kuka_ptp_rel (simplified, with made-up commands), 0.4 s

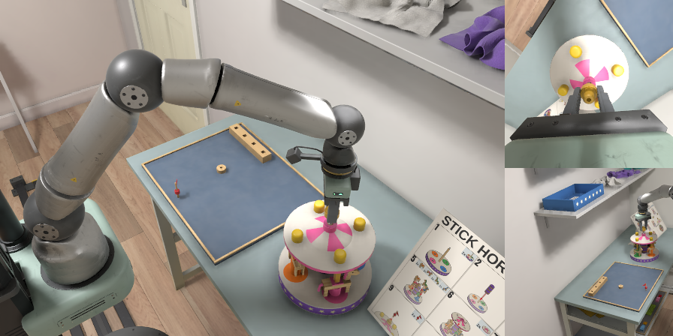R joints 34 33 2 82 -2 66 -171, 532 -306 1015, 0 0 -100, 64 77 0, 30. Torso joints 502. Camera 55 -749 1708, 40 63 -67, 83 -56 -3

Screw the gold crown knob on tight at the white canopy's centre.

PTP_REL {A1 1.29, A2 1.09, A3 1.84, A4 1.49, A5 -1.20, A6 -2.49, A7 0.82}
GRIP(0.1)
SET_torso({t1 1.3})
